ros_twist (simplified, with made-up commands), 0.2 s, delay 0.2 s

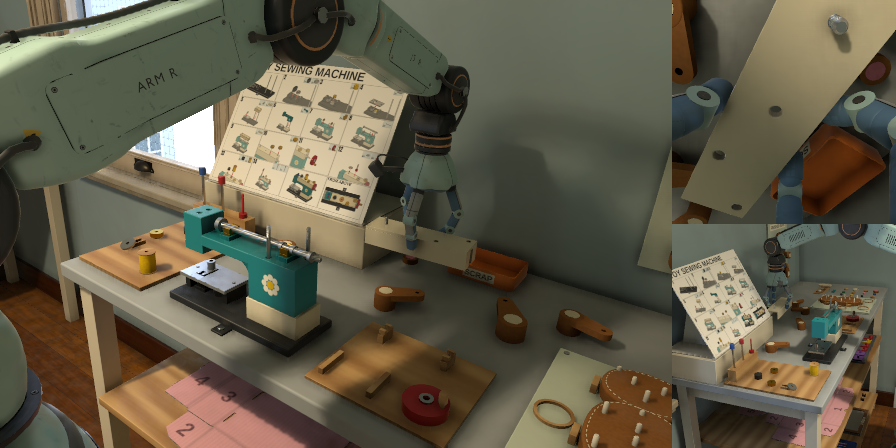R 658 -73 90, 1 0 -100, 100 6 1, 53, tips 0 -43 147, 24 19 144, -24 20 144. Base. Camera -125 -429 435, 76 53 -37, 58 -81 5

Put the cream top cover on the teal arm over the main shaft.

twist: {linear: {x: -0.051, y: 0.028, z: 0.207}, angular: {x: 0.00, y: 0.01, z: -0.02}}
gripper: {position: 0.039}
thumb: {thumb_x: 0.000, thumb_y: 0.000, thumb_z: 0.000}
index: {index_x: 0.000, index_y: 0.000, index_z: 0.000}
middle: {middle_x: -0.003, middle_y: -0.006, middle_z: 0.000}
cmd_vel: {linear: {x: 0.000, y: 0.000}, angular: {z: 0.00}}
